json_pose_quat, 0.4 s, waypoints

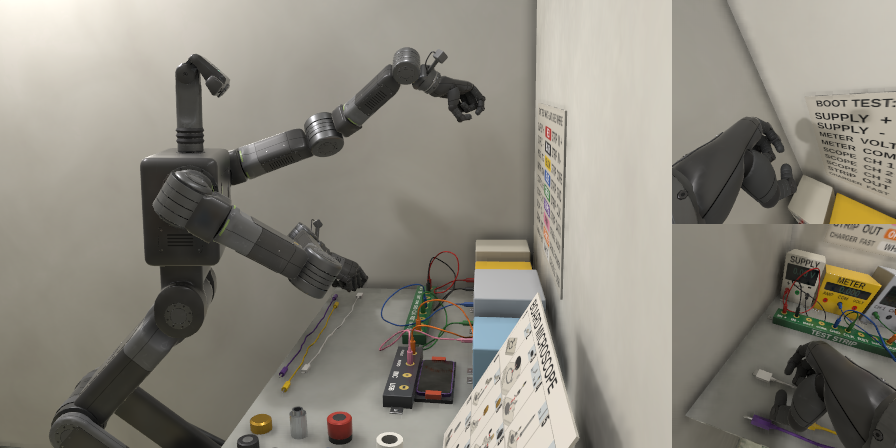R 394 195 789, 15 41 -90, 94 -33 0, 14, tips 17 27 106, 18 67 108, 6 44 74, -10 41 66, -21 39 60. L 724 60 1258, 42 -15 -90, -82 -49 -30, 9, tips 17 -30 107, 18 -64 108, 7 -44 74, -10 -40 66, -21 -39 59. Base. Camera 280 -1491 1339, 5 98 -21, 100 -6 -5
{"right": {"position": [0.394, 0.195, 0.789], "rotation": [0.130, -0.795, -0.563, -0.184], "gripper": 0.014, "thumb": [0.017, 0.027, 0.106], "index": [0.018, 0.067, 0.108], "middle": [0.006, 0.044, 0.074], "ring": [-0.010, 0.041, 0.066], "little": [-0.021, 0.039, 0.060]}, "left": {"position": [0.724, 0.060, 1.258], "rotation": [0.043, -0.835, 0.501, -0.224], "gripper": 0.009, "thumb": [0.017, -0.030, 0.107], "index": [0.018, -0.064, 0.108], "middle": [0.007, -0.044, 0.074], "ring": [-0.010, -0.040, 0.066], "little": [-0.021, -0.039, 0.059]}, "base": [0.000, 0.000, 0.000]}

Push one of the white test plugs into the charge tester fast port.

{"right": {"position": [0.418, 0.216, 0.767]}, "left": {"rotation": [0.044, -0.835, 0.501, -0.224], "index": [0.018, -0.063, 0.107], "middle": [0.007, -0.044, 0.073]}}
